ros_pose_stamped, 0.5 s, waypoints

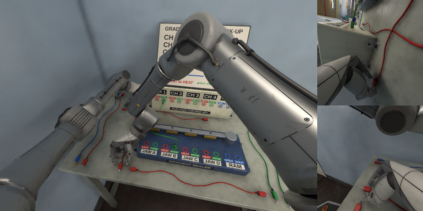R 400 163 26, -51 5 -86, 10 100 0, 14, tips 15 29 134, 16 73 136, 7 47 80, -11 44 71. L 888 117 24, 64 -10 -76, 16 99 0, 15, tips 15 -29 134, 16 -72 135, 7 -47 80, -11 -43 72. Base. Head 0 41. Camera 141 2 583, 75 0 -66, 0 -100 0
right_pose: {position: {x: 0.3996, y: 0.1625, z: 0.0258}, orientation: {x: -0.049, y: -0.962, z: -0.011, w: 0.267}}
right_gripper: {position: 0.0144}
right_thumb: {thumb_x: 0.0151, thumb_y: 0.0293, thumb_z: 0.1341}
right_index: {index_x: 0.0162, index_y: 0.0726, index_z: 0.1355}
right_middle: {middle_x: 0.0070, middle_y: 0.0472, middle_z: 0.0800}
right_ring: {ring_x: -0.0109, ring_y: 0.0436, ring_z: 0.0711}
left_pose: {position: {x: 0.8877, y: 0.1166, z: 0.0243}, orientation: {x: 0.073, y: 0.936, z: -0.028, w: 0.343}}
left_gripper: {position: 0.0147}
left_thumb: {thumb_x: 0.0150, thumb_y: -0.0288, thumb_z: 0.1344}
left_index: {index_x: 0.0163, index_y: -0.0724, index_z: 0.1352}
left_middle: {middle_x: 0.0067, middle_y: -0.0471, middle_z: 0.0801}
left_ring: {ring_x: -0.0107, ring_y: -0.0434, ring_z: 0.0715}
base: {forward: 0.0000, left: 0.0000, turn_left: 0.000}
head: {pan: -0.001, tilt: 0.721}

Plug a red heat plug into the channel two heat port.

right_pose: {position: {x: 0.3992, y: 0.1620, z: 0.0157}, orientation: {x: -0.051, y: -0.962, z: -0.012, w: 0.266}}
right_gripper: {position: 0.0139}
right_thumb: {thumb_x: 0.0150, thumb_y: 0.0293, thumb_z: 0.1334}
right_index: {index_x: 0.0162, index_y: 0.0727, index_z: 0.1353}
right_middle: {middle_x: 0.0069, middle_y: 0.0466, middle_z: 0.0793}
right_ring: {ring_x: -0.0109, ring_y: 0.0436, ring_z: 0.0705}
left_pose: {position: {x: 0.8876, y: 0.1159, z: 0.0154}, orientation: {x: 0.074, y: 0.936, z: -0.028, w: 0.342}}
left_gripper: {position: 0.0141}
left_thumb: {thumb_x: 0.0149, thumb_y: -0.0285, thumb_z: 0.1342}
left_index: {index_x: 0.0163, index_y: -0.0725, index_z: 0.1355}
left_middle: {middle_x: 0.0063, middle_y: -0.0467, middle_z: 0.0797}
base: {forward: 0.0002, left: 0.0001, turn_left: 0.000}
